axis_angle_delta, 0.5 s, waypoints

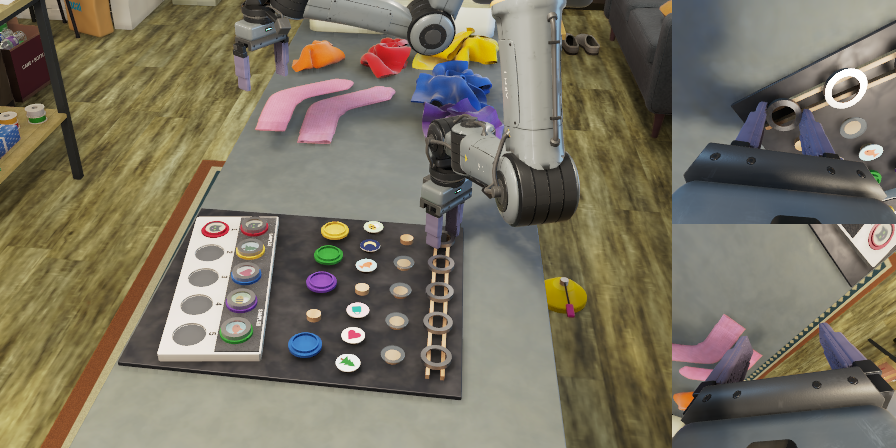R 490 -188 238, 0 0 -100, 57 82 0, 94. L 97 46 33, 0 0 -100, 60 80 0, 47. Base. Camera 120 1257 859, 13 -82 -56, -99 -15 -1

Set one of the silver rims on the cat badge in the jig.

right position: 0.0 0.1 0.0
left position: 4.0 0.6 3.0; rotation: -0.16 -0.38 -0.91 0.2; gripper: 3.7
base: 0.0 0.0 0.0
